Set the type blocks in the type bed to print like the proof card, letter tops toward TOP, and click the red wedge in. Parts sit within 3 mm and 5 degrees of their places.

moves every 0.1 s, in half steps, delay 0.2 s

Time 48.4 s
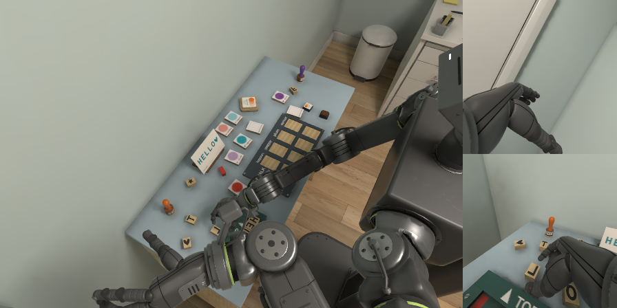C556 R482729334477583449409500542029t513511604i513568606m505536562r492534555l482533550e577700389 L458606276410523537541520589081t513510603i518411604m503411605r489410602l476412586e543605216

R478538494496510502500e478486490
R482540496e480488492
R490532498498506502500e484490494
R496520500e488492500
R500510502e488492504
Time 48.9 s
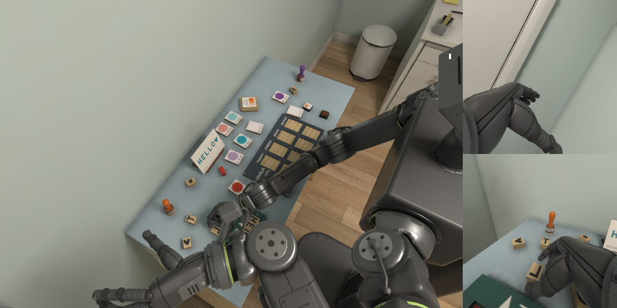C556 R478735333473582449411500546029t513511604i513568606m505536562r492534555l482533550e574697389 L458606276410523537541520589081t513510603i518411604m503411605r489410602l476412586e543605216

Re488490508
hold
Re488488510
hold
R502498500
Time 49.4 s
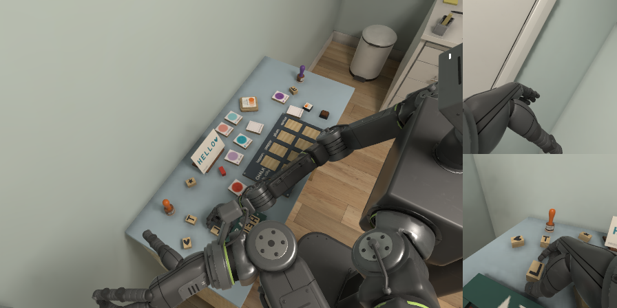C556 R478737333472581449412500547029t513511604i513568606m505536562r492534555l482533550e572696390 L458606276410523537541520589081t513510603i518411604m503411605r489410602l476412586e543605216

hold
hold
Rt500506500i500495500
Rt500511500i500489500
Rt500505499i500495499
Rt500501500i500498500
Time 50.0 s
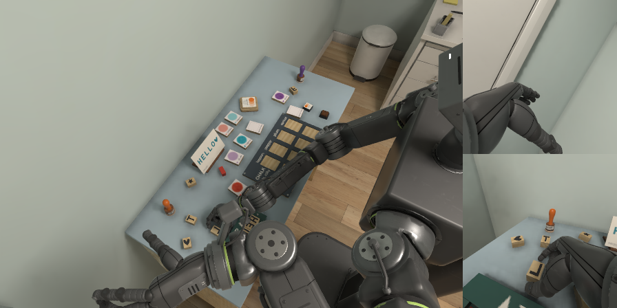C556 R477737333472581449412500547027t513512605i513567606m505536562r492534555l482533550e571695391 L458606276410523537541520589081t513510603i518411604m503411605r489410602l476412586e543605216

Rt500503499i500494499
Rt501511498i501486497m500500498r500500498l500500498
Rt501518496i502481495m500500497
Rt502519495i503481494r500500497
R502492500t502520495m500500497l501500498
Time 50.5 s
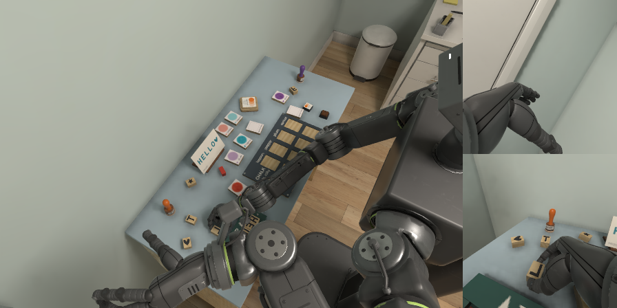C556 R477737333472581449412500547017t513518604i513559605m505536562r492534555l482533550e571695391 L458606276410523537541520589081t513510603i518411604m503411605r489410602l476412586e543605216

R504478500r500500498
R510458498m500500497r500500498l501500498e494492516
R520436496502500504500r500500498l500500498e496492522
R544428485504502508500e510502522
R575434473508502516500m500500498r500501498l500500498e532520515
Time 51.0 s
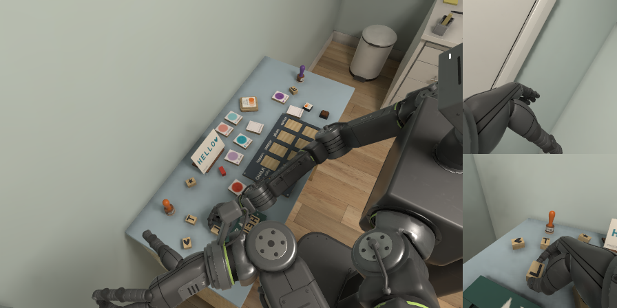C556 R478735333472581449412500547016t513519604i514558605m505536557r492533551l483533547e570694392 L458606276410523537541520589081t513510603i518411604m503411605r489410602l476412586e543605216

R597458462510502520500e550534505
R603486462510502520500e560540497
R585508468508502518500m500501498r500501499l500501499e554534491
R558524479
R532526487504500506500
